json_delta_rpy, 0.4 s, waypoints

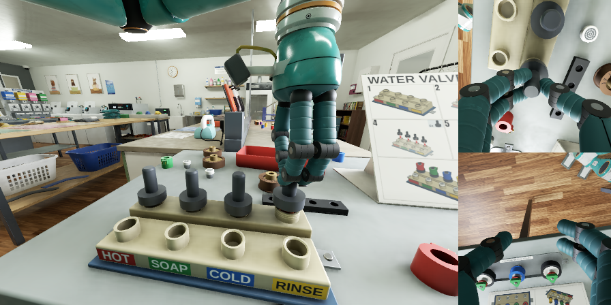R 361 -292 241, 1 0 -100, -52 86 0, 49, tips 0 -34 146, 12 33 147, -12 33 147. L 355 148 109, 0 -1 -100, 65 76 -1, 7, tips 0 13 145, 12 -11 146, -12 -13 146. Base. Camera 172 68 187, 66 70 -28, 73 -68 0

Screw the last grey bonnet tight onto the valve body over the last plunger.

{"right": {"position": {"x": -0.1, "y": 0.0, "z": 0.4}, "grip": 0.40, "thumb": {"thumb_x": 0.0, "thumb_y": -1.1, "thumb_z": -0.1}, "index": {"index_x": 0.0, "index_y": 0.4, "index_z": 0.0}, "middle": {"middle_x": 0.0, "middle_y": 0.4, "middle_z": 0.1}}, "left": {"position": {"x": -1.2, "y": -0.1, "z": -7.9}, "rotation": {"roll": -0.1, "pitch": 0.5, "yaw": 38.2}, "grip": 0.00, "thumb": {"thumb_x": 0.0, "thumb_y": -8.5, "thumb_z": -3.6}, "index": {"index_x": 0.0, "index_y": 8.4, "index_z": -3.5}, "middle": {"middle_x": 0.0, "middle_y": 6.0, "middle_z": -2.3}}, "base": {"forward": 0.1, "left": -0.2, "turn_left": 0.0}}
